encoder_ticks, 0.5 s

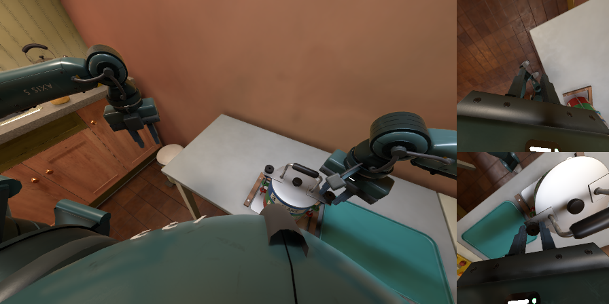R joints 86 55 -89 129 -93 90 -72, 348 -189 185, 0 0 -100, 56 83 0, 26. L joints 97 80 -90 123 -85 95 -98, 354 338 237, 0 0 -100, 61 -79 0, 33. Torso joints 484. Base. Head 16 49. Camera 105 21 559, 63 18 -75, 27 -96 0
3028,2672,1035,3511,988,3070,1229,26,3149,2953,1023,3449,1078,3128,929,33,484,0,0,2048,2225,2603

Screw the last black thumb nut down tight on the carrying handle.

3004,2675,1051,3512,973,3074,1946,23,3144,2954,1019,3450,1072,3122,930,33,488,0,0,2048,2224,2603
